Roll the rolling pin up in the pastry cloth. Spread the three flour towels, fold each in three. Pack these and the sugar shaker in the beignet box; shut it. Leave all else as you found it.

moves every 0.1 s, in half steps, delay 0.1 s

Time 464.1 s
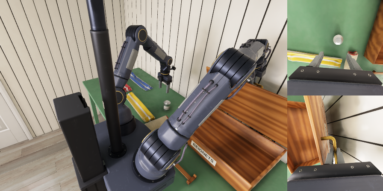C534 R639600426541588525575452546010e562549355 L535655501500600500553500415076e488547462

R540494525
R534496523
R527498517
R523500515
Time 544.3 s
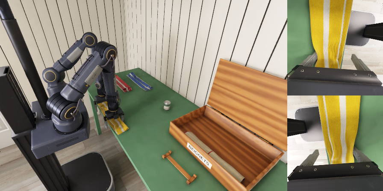C534 R444700455496600498585505553110e448564446 L415700501496600497415495447110e409564510

R479500488 L481500487
R486498491 L487498492
hold
hold
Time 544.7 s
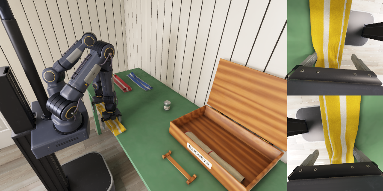C534 R441700452496600498585505553110e445564448 L411700499496600497415495447110e411563506

hold
L499500498
hold
R495500496 L492500496
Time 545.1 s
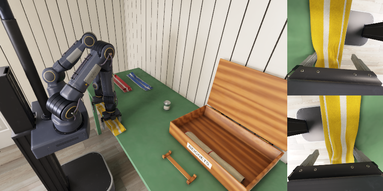C534 R441700452496600497585505553110e446564448 L411700499495600497415495447110e411563506

R488500494 L488500494
R486500491 L487498492
R485500489 L487498492
R486500491 L486500491
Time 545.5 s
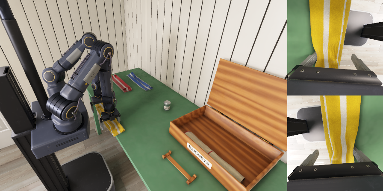C534 R439700451496600498584505553110e444563449 L409700498496600497415495447110e411563504

R487498492 L489500491
R496494498 L499494498
R507488503 L505486506
R512472496 L501472512
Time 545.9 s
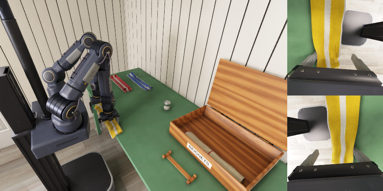C534 R437699450496600497585505553110e442563450 L408699497495600497415495447110e411563502

R512456486 L492456516
R510448480 L486448518
R508450480 L486450518
R505470486 L491470511
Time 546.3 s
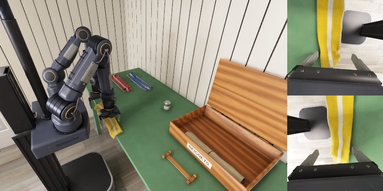C534 R440690448496600498585505553110e444555439 L407690501496600497415495447110e402555509

hold
R500500500
hold
hold
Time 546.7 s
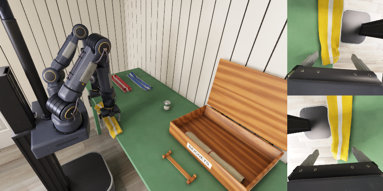C534 R441688447495600498585505553110e445552434 L406688502495600497415495447110e397552513

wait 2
R500498500 L500498500 B499500500
R501498502 L503498500 B498500500
R504498502 L504500502 B497500500
R507500503 L507500503 B495500500
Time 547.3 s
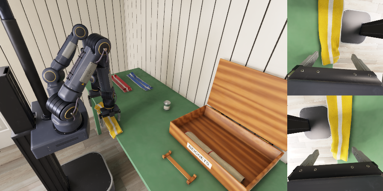C534 R441688447495600498585505553110e444552433 L406688502495600497415495447110e396552513

R509500506 L508500504 B494500500
R509498506 L509498506 B494500500
R510498507 L511498509 B493500500
R513500508 L514500509 B492500501
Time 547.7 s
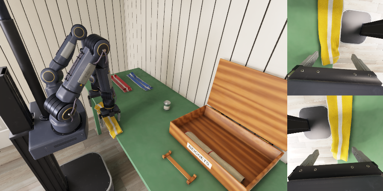C534 R441688447496600498585505553110e444553431 L406688502495600497415495447110e394553513

R514500509 L513500508 B490500501
R517498510 L516498508 B490500500
R517498510 L520498510 B489499500
R518500512 L518500512 B488499500
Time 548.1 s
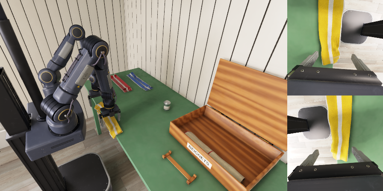C534 R441688447495600497584505553110e443554428 L406688502495600497415495447110e390554514

R521500512 L521500512 B487500501
R522498514 L521498512 B486500501
R521498515 L522498514 B486500501
R522500514 L523500515 B486500500
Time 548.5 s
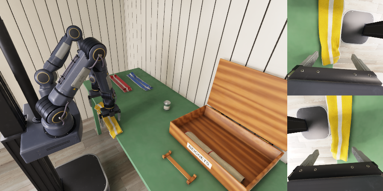C534 R441688447496600497584505554110e440555422 L406688502495600497416495447110e383556514

R525500514 L526500516 B485500500
R526500516 L526498516 B484500500
R525498514 L526498516 B484500501
R526498516 L526498516 B483500501
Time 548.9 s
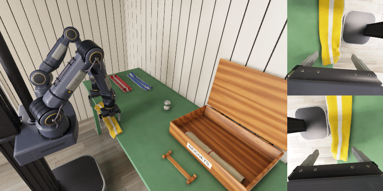C534 R441688447495600497584505554110e437558418 L407688502495600497416495447110e378558514

R527498517500502500500 L526500516 B483499501
R527498517 L527500517 B483499500
R527500517 L528498519 B483500500
R527500517 L527498517 B483500500
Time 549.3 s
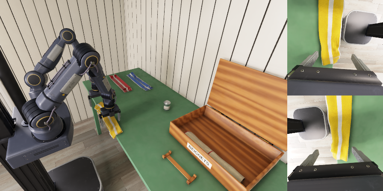C534 R441688447495600497585506553110e434560413 L407688502495600497416495446110e372561513

R527498517 L527500517500502500500 B483500501
R528498515 L529500516 B483500501
R526498516 L527498517 B483500501
R526500516 L526498516 B483500500
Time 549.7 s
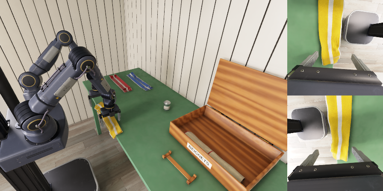C534 R441688447495600497585506553110e430563409 L406688502495600497415494447110e367563511

R526500516 L526498516 B484500500
R526498516 L525498514 B484499501
R524498517 L526500516 B484499501
R522498514 L525500514 B485500500
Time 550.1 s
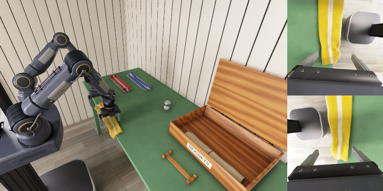C534 R441688447495600497584506553110e427565407 L406688502495600497415494447110e363566509

R522498514 L523498515 B486500500
R523500515 L523498515 B486500501
R522500514 L521498512 B486500501
R520498510 L518498512 B487500500
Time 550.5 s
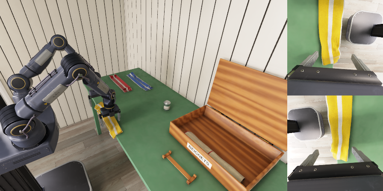C534 R441688447495600497584506553110e424568404 L406688502495600497416494447110e359568507

R518498512 L519500513 B488500500
R517498510 L518500512 B489500500
R517500510 L517500510 B490500501
R514498509 L515498507 B490500501
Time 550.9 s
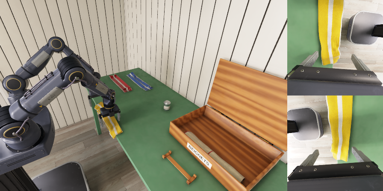C534 R441688447495600497584506553110e421570402 L406688502495600497416494447110e356571505

R511498509 L513498508 B491500500
R509498506 L510498507 B493500500
R511500505 L509498506 B494499500
R508500504 L508498504 B494499500
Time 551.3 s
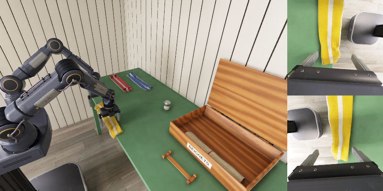C534 R440688447495600497584505554110e418572401 L406688502495600497416494447110e354573504

R507498503 L507498503 B495500500
R504496502 L504498502 B497500500
R501498502 B498500500
hold
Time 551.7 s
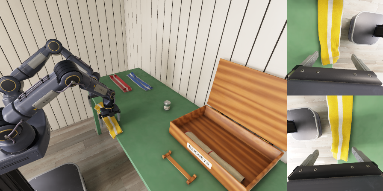C534 R441688447495600497584505554110e417573400 L406688502495600497416494447110e353574502

L500498500
hold
hold
R498500497500500497494 L497500500502500499494
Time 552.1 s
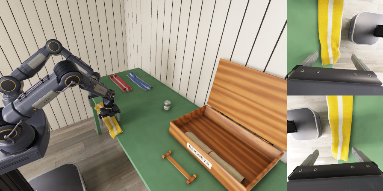C534 R441688447495600497584505554110e417573400 L406688502495600497416494447110e353574502

R496506491508500487500 L490506500508500487500
R494512485515500477492 L483512500517500476492
R493512480519500472492 L479512498519500472500
R493512480519500469492 L480512500518500470492
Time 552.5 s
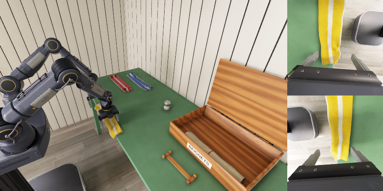C534 R440690445505600503584495554102e415569400 L405689502504600503416506447102e352570500

R492514481518500470494 L480516500518500470500
R491512484517500473500 L482512498517500473500
R496506488512500482500 L489504498512502482500
R499498496
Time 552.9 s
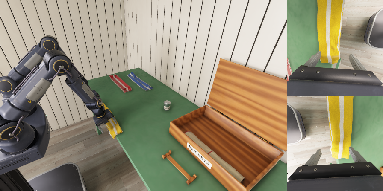C534 R439693441526595516580469551092e402564412 L400693502526595516420530449094e358564483

R499500498502500499494 L498500501502500499492
R494508492506500491500 L492508499506498491500e529514442
R491510484512502479500 L483512497512498479500
R495502489513500481500 L486502501513500481500e540532409
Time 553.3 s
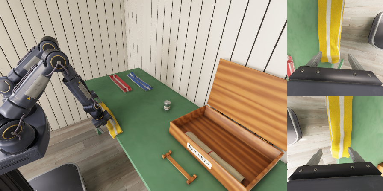C534 R438694440531593520579463550086e396565420 L400694502531593519421536450086e362565473

R501496494 Le508508487
R502500499500500497500 Le490492534
Le486492542
Le486492542
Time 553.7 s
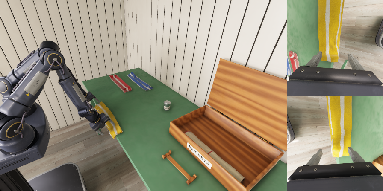C534 R438694438539589525575454547086e386569430 L398694502539589524425546452086e366568464

L497498500e486494539
Le487496537
Le487498537
R494502495504500495494 L494502499504500492494e497506527
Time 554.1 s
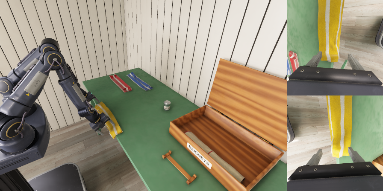C534 R438694438539589524575454547086e386570431 L398694502538589524425546452086e363566472

R491508487513500483500 L486506498513500481500
R495514486517500473500 L486514501517500473500e529542499
R505518494518500470500e440602571 L497520502517500473500e536556501
R508522501517500473500 L505522504516502474500e535566507
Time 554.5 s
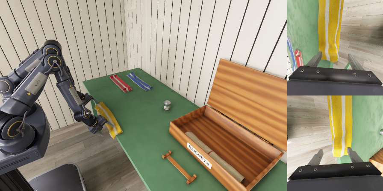C534 R437697436551580532568440543080e375585444 L396696503551580532433560457080e368573475

R507524503517502473500 L506524501517502473500e533572515
R504522502516500474500 L506524501517500473500e525576531
R504524502516500474500 L505524504517500473500e523582528
R504518502512500479500 L502516503512500479500e516568515
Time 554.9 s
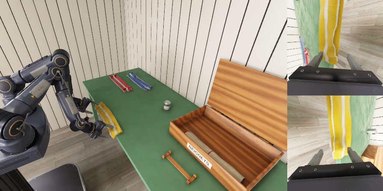C534 R439702437565564541554423534080e368606451 L397702503565564541446577466080e374590479

R502508499507500490500 L502506499507500490500
hold
hold
hold
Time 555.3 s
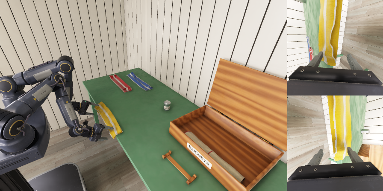C534 R439704437569557544549418530080e367611451 L398704504569557544451582470080e375594479

R510498507 L510498507
R522498514 L522496514
R526498516 L526496516
R526496516 L526496516
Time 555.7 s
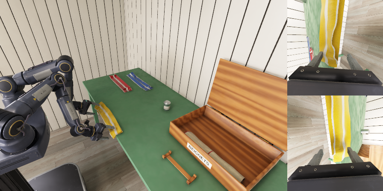C534 R442704439569557544549418530080e368610451 L400704505569557544451582470080e375593480

R526494516 L526498516
R522496514500500500494 L523496515500500500494
R513496508 L513494508
R503492500500500500492 L500492500500500500492
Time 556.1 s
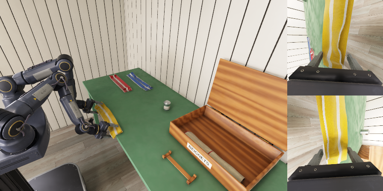C534 R447703443569557544549418530080e371608450 L406703509569557544451582470080e374592480

R496492495 L495492496
R495492496 L495492496500500500492
R495492496 L496492495
R496492498 L496492495500500500493
